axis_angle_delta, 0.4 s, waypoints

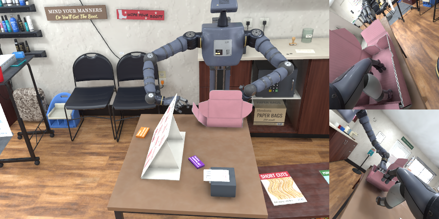R 504 -264 880, 2 64 -76, 3 76 64, 48, tips 15 16 125, 24 78 125, 6 79 126, -10 40 66, -21 39 60. L 524 33 817, 0 0 -100, -21 98 0, 61, tips 15 -9 124, 23 -85 125, 6 -85 124, -10 -40 64, -22 -40 59. Base. Camera 2164 -158 1828, -86 -12 -49, -10 99 -6

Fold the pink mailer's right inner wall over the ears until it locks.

right position: 0.5 5.5 0.1; rotation: 0.98 -0.06 0.21 2.2; index: 0.0 0.0 0.0; middle: 0.0 -0.1 0.0; ring: 0.0 0.0 0.0; little: 0.1 0.0 -0.1
left position: -0.2 0.3 -1.3; rotation: 0.67 0.74 -0.05 0.7; gripper: 6.4; thumb: 0.0 0.2 0.0; index: 0.0 -0.1 0.0; middle: 0.0 -0.1 0.1; ring: 0.0 0.0 0.0; little: 0.0 0.0 0.0
base: 0.0 0.0 0.0
